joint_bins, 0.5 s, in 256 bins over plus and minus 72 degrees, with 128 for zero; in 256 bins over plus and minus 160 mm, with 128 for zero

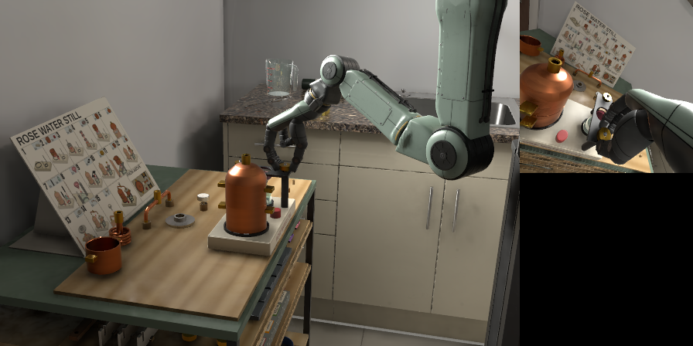R joints 38 -10 124 13 -80 -20, 432 -191 1017, -1 1 -100, 96 -27 -1, 21, tips 19 36 148, 30 75 150, 8 76 150, -13 49 70. Torso joints 838. Base. Camera 137 1228 1504, 23 -91 -33, -97 -25 1

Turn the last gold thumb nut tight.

104 126 129 81 127 202 12 128 128 128 128 128 128 128 128 128 128 130 127 128 128 128 128
